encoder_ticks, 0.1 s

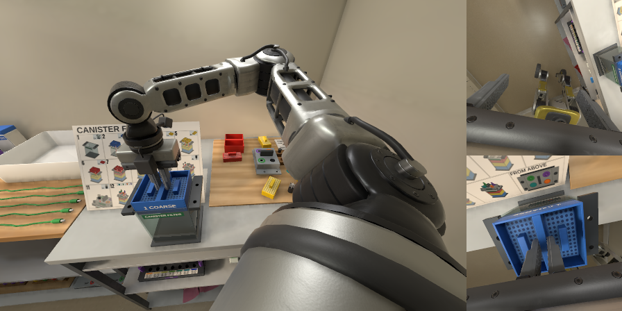R joints 109 49 -106 115 101 -84 113, 394 -182 203, 0 1 -100, -76 -65 -1, 11. L joints 148 40 -116 101 134 -98 54, 361 179 417, 0 0 -100, 0 -100 0, 110. Torso joints 469. Base. Head -54 38. Camera 91 -70 505, 46 -64 -61, -81 -59 0
3293,2604,847,3358,3201,1098,3336,11,3737,2503,732,3198,3577,936,2662,110,469,0,0,2048,1433,2479

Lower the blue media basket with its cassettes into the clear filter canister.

3266,2603,836,3363,3172,1120,3342,7,3737,2504,732,3199,3576,936,2662,110,469,0,0,2048,1434,2479
